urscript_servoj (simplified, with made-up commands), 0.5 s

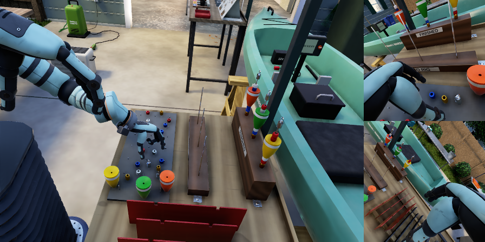R joints 146 91 -99 123 -108 96 -149, 408 -229 446, 0 0 -100, 100 0 0, 81, tips 13 -10 103, 18 89 104, 3 90 105. L joints 43 16 -39 101 38 -111 124, 536 34 77, 19 -32 -93, -87 -50 0, 42, tips 13 -1 105, 13 -74 106, 6 -36 62. Torso joints 240. Base. Camera 515 -477 616, 15 76 -63, 99 -14 7
right: servoj([2.5468, 1.5916, -1.7208, 2.1457, -1.8838, 1.6802, -2.6002])
right: rq_move(0)
right: set_thumb([0.013, -0.010, 0.103])
right: set_index([0.018, 0.089, 0.104])
right: set_middle([0.003, 0.090, 0.105])
left: servoj([0.7538, 0.2803, -0.6795, 1.7692, 0.6553, -1.9389, 2.1692])
left: rq_move(122)
left: set_thumb([0.013, -0.001, 0.105])
left: set_index([0.013, -0.074, 0.106])
left: set_middle([0.006, -0.036, 0.062])
set_torso([0.240])
set_base([0.000, 0.000, 0.0000])

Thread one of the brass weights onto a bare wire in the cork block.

right: servoj([2.5498, 1.5916, -1.7198, 2.1444, -1.8832, 1.6836, -2.6024])
left: servoj([0.7398, 0.3047, -0.7467, 1.7097, 0.5904, -1.8138, 2.1746])
left: rq_move(215)
left: set_thumb([0.013, -0.019, 0.104])
left: set_index([0.014, -0.059, 0.105])
left: set_middle([0.006, -0.036, 0.061])
set_torso([0.239])
set_base([0.000, 0.000, -0.0002])
